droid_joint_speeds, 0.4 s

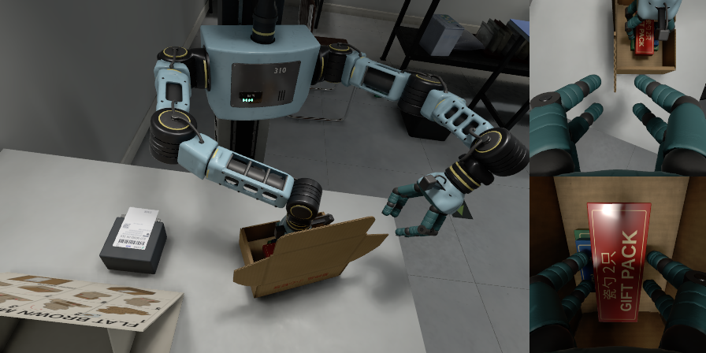R joints 93 12 -101 73 -82 78 -123, 524 -12 52, 0 5 -100, 100 3 0, 60, tips 19 -38 131, 19 39 131, -19 38 131, -19 -38 131. L joints 99 33 -80 53 -65 94 -152, 599 175 244, 0 -50 -87, -100 -3 1, 34, tips 19 25 131, 19 -25 131, -19 -25 131, -19 26 131. Torso joints 602. Base. Camera 855 -255 770, -61 25 -75, 26 96 11

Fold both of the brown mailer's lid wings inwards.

[0.12, 0.04, 0.08, 0.06, 0.07, 0.13, 0.02, 0.45, 0.000, 0.000, 0.000, 0.000, 0.000, 0.000, 0.000, -0.003, 0.000, 0.000, 0.000, 0.000, 0.00, 0.00, 0.00, 0.00, 0.00, 0.00, 0.00, 0.69, 0.000, 0.000, 0.000, 0.000, 0.000, 0.000, 0.000, 0.000, 0.000, 0.000, 0.000, 0.000, 0.000, 0.000, 0.000, 0.000]
